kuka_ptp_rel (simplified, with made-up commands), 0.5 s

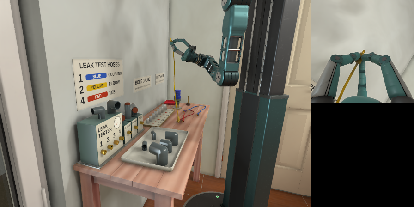R joints 99 -4 117 106 -98 -18, 247 -317 1309, 70 -41 59, -69 -60 40, 9, tips 0 -14 151, 6 3 148, -14 8 151. Torso joints 838. Base. Camera 648 741 1211, -26 -94 -24, -96 26 1

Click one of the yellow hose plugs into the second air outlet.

PTP_REL {A1 -10.33, A2 -5.42, A3 -2.18, A4 -8.39, A5 -6.13, A6 -3.35}
GRIP(0.3)
SET_thumb({thumb_x 0.0, thumb_y -0.2, thumb_z -0.1})
SET_index({index_x -0.1, index_y -0.1, index_z -0.1})
SET_middle({middle_x 0.1, middle_y -0.1, middle_z -0.1})
